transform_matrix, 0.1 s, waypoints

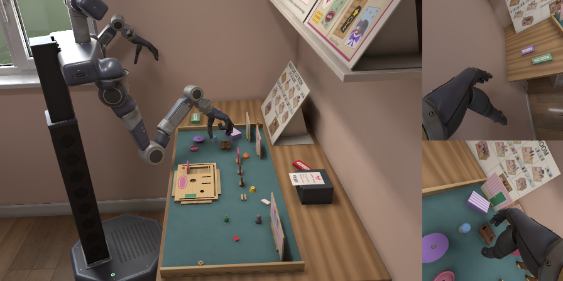R 507 -210 881, -5 -13 -99, 100 -6 -4, 64, tips 15 7 125, 24 86 125, 6 86 125, -10 40 66, -22 39 60. L 367 368 1090, 0 0 -100, -100 0 0, 96, tips 15 12 123, 21 -106 124, 4 -106 125, -13 -107 122, -28 -104 102. Base. Camera -133 -1566 1697, 35 80 -49, 90 -42 -4
right matrix: 0.059 0.997 -0.046 0.507 0.989 -0.064 -0.133 -0.210 -0.136 -0.038 -0.990 0.881; gripper: 0.064; thumb: 0.015 0.007 0.125; index: 0.024 0.086 0.125; middle: 0.006 0.086 0.125; ring: -0.010 0.040 0.066; little: -0.022 0.039 0.060
left matrix: 0.000 -1.000 -0.002 0.367 -1.000 0.000 -0.002 0.368 0.002 0.002 -1.000 1.090; gripper: 0.096; thumb: 0.015 0.012 0.123; index: 0.021 -0.106 0.124; middle: 0.004 -0.106 0.125; ring: -0.013 -0.107 0.122; little: -0.028 -0.104 0.102
base: 0.000 0.000 0.000

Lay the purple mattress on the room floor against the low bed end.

right matrix: 0.049 0.998 -0.033 0.548 0.992 -0.052 -0.119 -0.185 -0.121 -0.027 -0.992 0.882; middle: 0.006 0.087 0.125; ring: -0.010 0.041 0.065; little: -0.021 0.039 0.059
left matrix: 0.000 -1.000 -0.002 0.367 -1.000 0.000 -0.001 0.368 0.001 0.002 -1.000 1.091
base: 0.000 0.000 0.001
